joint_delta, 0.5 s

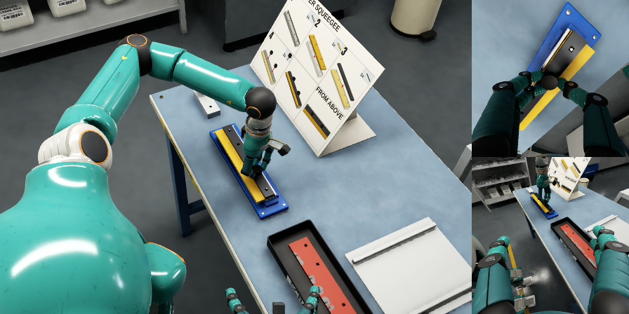R joints 30 32 -3 143 76 -82 80, 335 -46 242, 24 86 -45, 96 -26 2, 126, tips 0 -75 146, 12 74 147, -12 74 147. L joints 51 81 -47 108 -97 83 -97, 414 371 67, -1 1 -100, -72 -70 0, 16, tips 0 18 145, 12 -18 147, -12 -13 146. Torso joints 472. Base. Camera 178 -422 1120, 14 62 -77, 98 -22 1

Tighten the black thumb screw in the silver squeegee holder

R500500500499500500500500 L499496504499498504592502t500502500i500499500m500499500 B500500500
